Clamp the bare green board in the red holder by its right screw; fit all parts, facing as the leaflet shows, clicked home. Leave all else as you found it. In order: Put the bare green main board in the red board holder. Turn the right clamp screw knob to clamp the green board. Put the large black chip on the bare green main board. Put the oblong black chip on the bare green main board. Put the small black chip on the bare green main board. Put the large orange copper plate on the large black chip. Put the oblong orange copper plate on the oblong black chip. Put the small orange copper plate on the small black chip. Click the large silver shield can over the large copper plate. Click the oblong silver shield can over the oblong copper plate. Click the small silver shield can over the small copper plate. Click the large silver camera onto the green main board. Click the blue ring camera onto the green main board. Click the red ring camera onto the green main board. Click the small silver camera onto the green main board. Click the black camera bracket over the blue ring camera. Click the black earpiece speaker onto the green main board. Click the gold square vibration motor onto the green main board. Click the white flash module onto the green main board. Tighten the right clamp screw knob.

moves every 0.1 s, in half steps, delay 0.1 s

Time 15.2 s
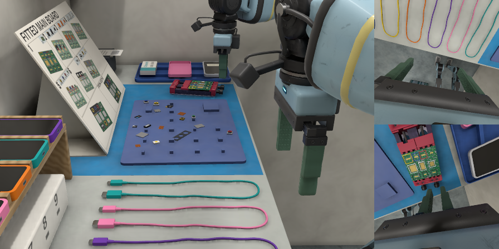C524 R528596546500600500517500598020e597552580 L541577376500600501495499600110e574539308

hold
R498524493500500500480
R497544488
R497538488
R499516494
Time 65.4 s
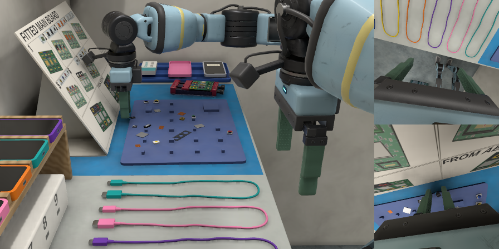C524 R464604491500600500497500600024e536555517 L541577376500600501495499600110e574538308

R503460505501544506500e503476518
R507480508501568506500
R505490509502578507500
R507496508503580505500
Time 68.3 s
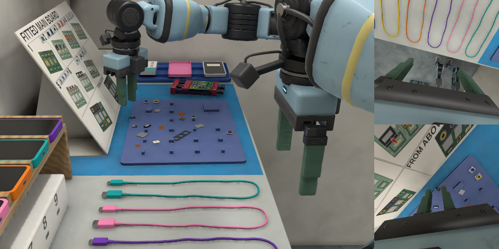C524 R465596492495600503553500585024e537552522 L541577376500600501495499600110e574538308

R496516492498434493500
R497524495499448494500
R498530496500470497500
R498532499
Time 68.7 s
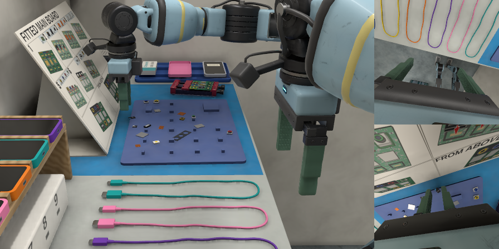C524 R464600491500600500500500600024e536553517 L541577376500600501495499600110e574538308

R500524500
hold
hold
hold
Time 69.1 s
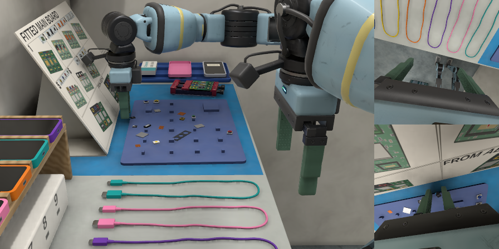C524 R464604491500600500495500600024e536555517 L541577376500600501495499600110e574538308

hold
hold
hold
hold
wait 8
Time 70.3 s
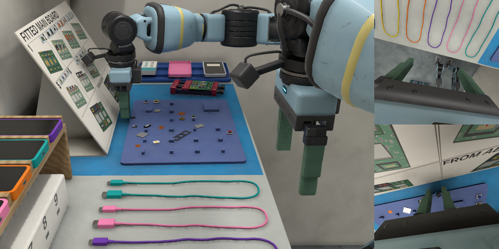C524 R464604491500600500496500600024e536555517 L541577376500600501495499600110e574538308

hold
hold
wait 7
R501504498500498500497
R500508497
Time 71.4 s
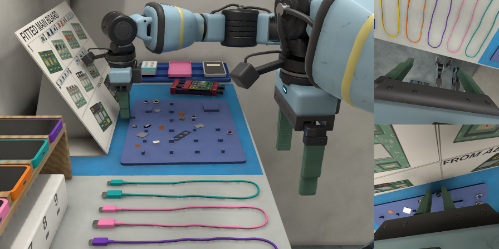C524 R464604491500600500496500600024e536555517 L541577376500600501495499600110e574538308

R500510497
R500510497
hold
R500504500
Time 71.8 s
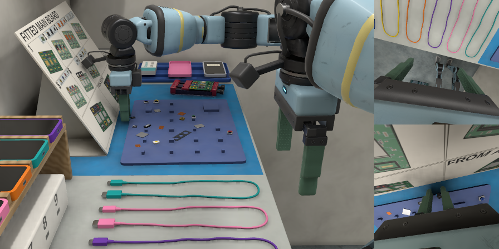C524 R464606490500600500495500600021e536556516 L541577376500600501495499600110e574538308

R502502501
hold
hold
hold
